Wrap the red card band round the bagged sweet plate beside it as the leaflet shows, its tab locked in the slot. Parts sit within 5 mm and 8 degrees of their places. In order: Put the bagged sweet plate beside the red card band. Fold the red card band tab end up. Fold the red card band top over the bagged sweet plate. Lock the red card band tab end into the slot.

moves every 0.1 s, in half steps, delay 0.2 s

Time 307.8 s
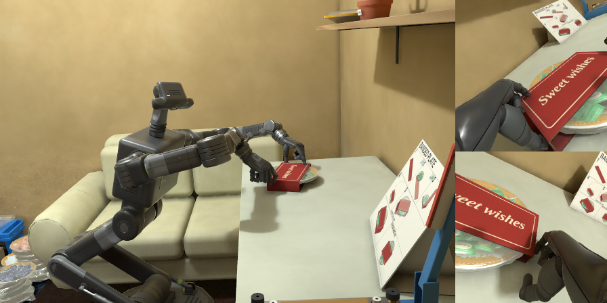C515 R528644668507599512587500450025t516519607i516575608m506543574r490540566l478539560e485589598 L566641719509592461429533562059t514504625i516403626m506456574r490460566l478461559e483622796

Lt502496501i500504501
R497498498t499494502i499505502 L498502499499500502500t502497501i499503501
R494498491t499489510i499513512 L497498505495504497500t501502500i499498500
R490492483t499487515i499518518 L499490512493504493500t501507498i500493498
R485480475t500484515i500518514 L502478518495498494500t500509498i500491498
R479464471t502482508i500512506 L501462520497488498500
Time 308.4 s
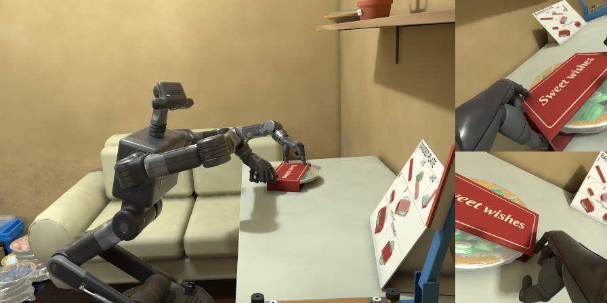C515 R527644667506599512587500450037t515512613i515584616m506543574r490540566l478539560e484589596 L566641719509591459431536563060t515504625i515402626m506456574r490460566l478461559e482622797

R473452469498502499500t501484502i500512499 L496448519502480504500
R468442466497504498500t500490499 L491434523508478506500
R462434464495506497500t499495499 L487424533512480508500
R456430465493506496500e472450481 L481418545514484507500
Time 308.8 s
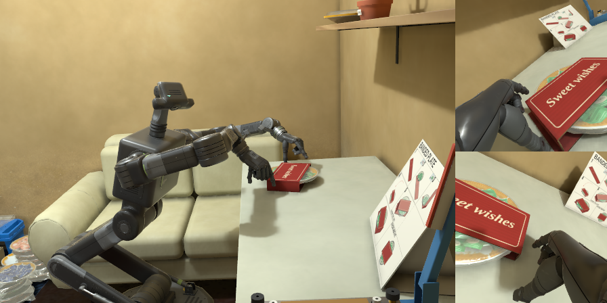C515 R524637662507599511586499450067t516491624i515603625m506543574r490540566l478539560e481584591 L566634723513590459426537556072t515513623i515394624m506456574r490460566l478461559e480619799

R455428467493508496500e461430490 L474410562515486506500
R459432472493508496500e457426492 L470412569517488504500
R464442475493508496500e458432498 L471422567515490503500e493476507
R475460483495506497500e469452503 L478444546511494502500
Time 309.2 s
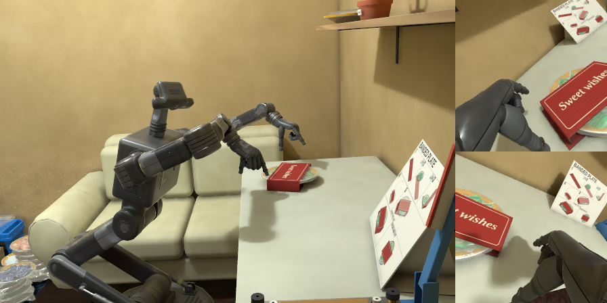C515 R516624655511599507584495446071t515488623i515605624m506543574r490540566l478539560e473571587 L563618734514594469418528550072t515513623i515394624m506456574r490460566l478461559e478613800

R487480491e483474503 L489470524506496502500
R495494497
hold
hold
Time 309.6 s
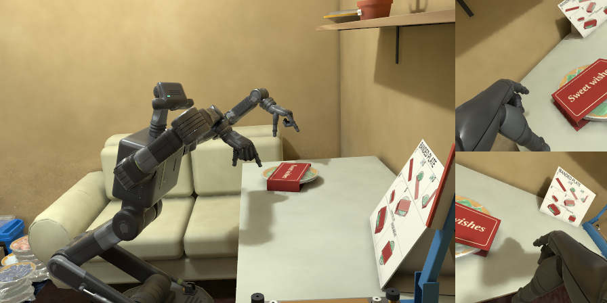C515 R512617652513599504582491443071t515488623i515605624m506543574r490540566l478539560e469565587 L559609742513596475416524548072t515513623i515394624m506456574r490460566l478461559e478611801

hold
hold
hold
hold
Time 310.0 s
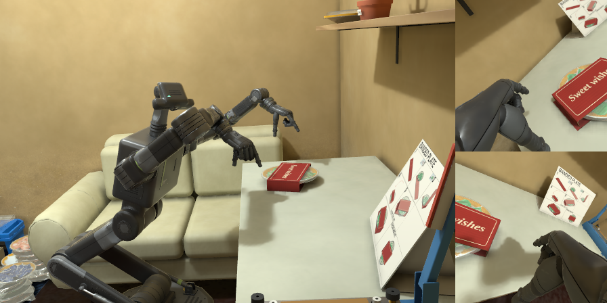C515 R512617652513599504582492443071t515488623i515605624m506543574r490540566l478539560e469565587 L559609742513596476416524548072t515513623i515394624m506456574r490460566l478461559e478611801

hold
hold
hold
hold
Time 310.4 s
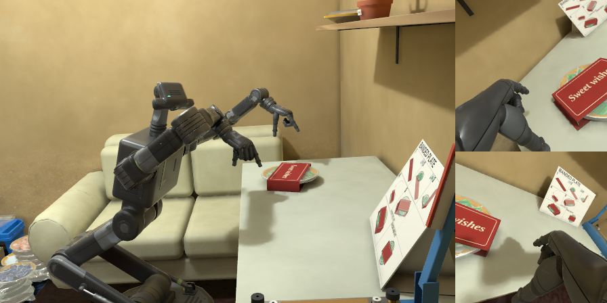C515 R512617652513599504582492443071t515488623i515605624m506543574r490540566l478539560e469565587 L560609742513596476416524548072t515513623i515394624m506456574r490460566l478461559e478611801

hold
hold
hold
